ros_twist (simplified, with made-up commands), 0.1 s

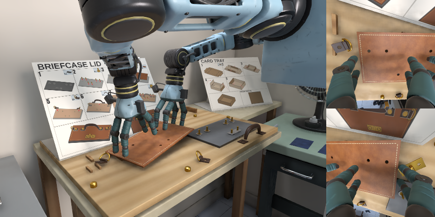R 394 158 68, -3 17 -98, 20 -97 -17, 86, tips 18 -55 131, 19 47 132, -19 46 132, -19 -55 131. L 360 328 68, 3 -14 -99, 20 -97 15, 108, tips 19 66 131, 19 -58 134, -19 -58 134, -19 66 131. Base. Camera -135 660 314, 72 -64 -26, -67 -75 -1

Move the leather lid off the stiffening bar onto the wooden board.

right_twist: {linear: {x: -0.007, y: 0.001, z: 0.028}, angular: {x: 0.00, y: 0.00, z: 0.00}}
right_gripper: {position: 0.091}
right_thumb: {thumb_x: 0.000, thumb_y: 0.000, thumb_z: 0.000}
right_index: {index_x: 0.000, index_y: 0.023, index_z: -0.010}
right_middle: {middle_x: 0.000, middle_y: 0.032, middle_z: -0.010}
right_ring: {ring_x: 0.000, ring_y: 0.000, ring_z: 0.000}
left_twist: {linear: {x: -0.001, y: -0.002, z: 0.026}, angular: {x: 0.00, y: 0.00, z: 0.00}}
left_gripper: {position: 0.112}
left_thumb: {thumb_x: 0.000, thumb_y: 0.000, thumb_z: 0.000}
left_index: {index_x: 0.000, index_y: -0.030, index_z: -0.011}
left_middle: {middle_x: 0.000, middle_y: -0.030, middle_z: -0.005}
left_ring: {ring_x: 0.000, ring_y: 0.000, ring_z: 0.000}
cmd_vel: {linear: {x: 0.000, y: 0.000}, angular: {z: 0.00}}
